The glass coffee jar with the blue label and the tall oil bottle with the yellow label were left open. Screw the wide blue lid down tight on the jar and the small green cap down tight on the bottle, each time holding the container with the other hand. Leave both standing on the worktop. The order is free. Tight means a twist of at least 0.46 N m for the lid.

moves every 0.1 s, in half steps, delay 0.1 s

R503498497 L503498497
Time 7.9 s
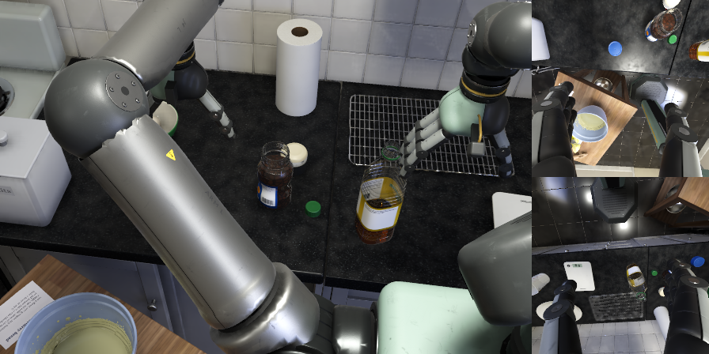C549 R572665404500600500401500515126t500425645i523574647m500574647r477574647e634588357 L466678437500600500599500486126t500576645i523426647m500426647r477426647e458599361

R497500497502500500500t500503500i500496500m500496500r500496500 L497500495504496499500t500496500i500504500m500504500r500504500
R488504497503498503500t500504502i500498501m500498501r500498501 L488502491508488500500t500493500i500508500m500508500r500508500e485500478
R476510497505496503500t500517505i500492503m500492503r500492503 L475506484513480497500t500490500i500510500m500510500r500510500e470506460
R470514497507496504500t500502500i500499500m500499500r500499500 L466510478517472496500t500489500i500510500m500510500r500510500e448526449
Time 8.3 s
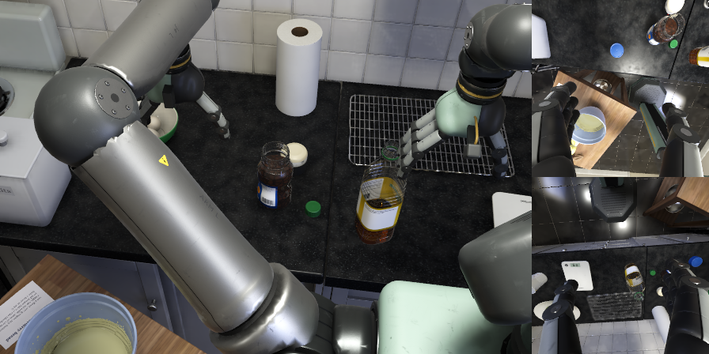C549 R569666405499600503401498513124t500429647i523571648m500571648r477571648e633589358 L463679436501600506600499494118t500569645i523434647m500434647r477434647e454600356

R464516496507494506500t500505501i500497500m500497500r500497500 L463514475520468494500t500490500i500510500m500510500r500510500e441534443
R462516497509494506500t500515503i500492502m500492502r500492502 L462514477520468492500t500492500i500504500m500504500r500504500e450530439
R466516498509494506500t500497498i500501499m500501499r500501499 L464512479520468492500t500494500i500504500m500504500r500504500
R467516499509494506500t500504500i500498500m500498500r500498500 L466512480518468492500t500501500i500500499m500500499r500500499
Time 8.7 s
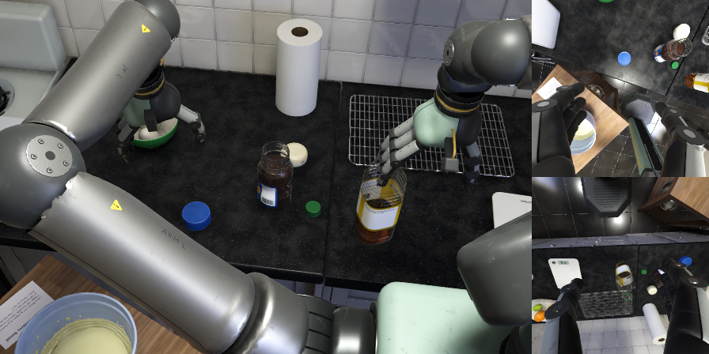C549 R560670405495600508401494509108t500439649i523565649m500565649r477565649e631591361 L454682432504598522598492518100t500559646i523441647m500441647r477441647e441608342

R467514499509496506500t500513501i500494501m500494501r500494501 L466512478519470490500t500495502i500506501m500506501r500506501
R464516498509494506500t500496498i500503499m500503499r500503499 L464514477519470488500t500503499i500501500m500501500r500501500e456560443
R464516498507494504500t500491497i500504498m500504498r500504498 L464514479517470488500t500499499i500502500m500502500r500502500e473542440
R464516498509494504500 L464514479518470486500t500497499i500502500m500502500r500502500e480536438
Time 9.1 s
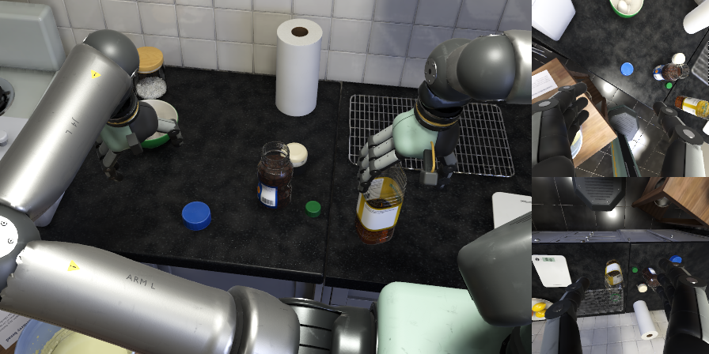C549 R552674406491599514401490504110t500438648i523566648m500566648r477566648e628593364 L445685429506593536590479538097t500559646i523444647m500444647r477444647e432620328

R466514498509494506500t500491497 L464512477518470486500t500482500i500509500m500509500r500509500
R466514498509496506500 L466512478518470484500t500499500i500500499m500500499r500500499
R466516498509496506500 L466514480518472484500t500497500i500501500m500501500r500501500
R466516498509494504500 L464514479519472482500t500506499i500496500m500496500r500496500
